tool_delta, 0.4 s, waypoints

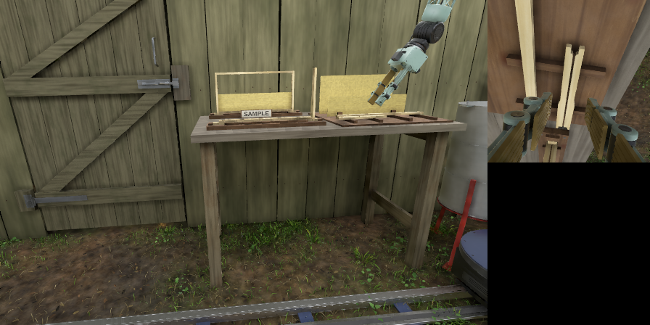R 608 99 1248, -57 82 -5, 10 0 -100, 50. Base. Camera 1007, -1 30 96, 100 3 0

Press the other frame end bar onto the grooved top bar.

R502499507500501500500 B501500500
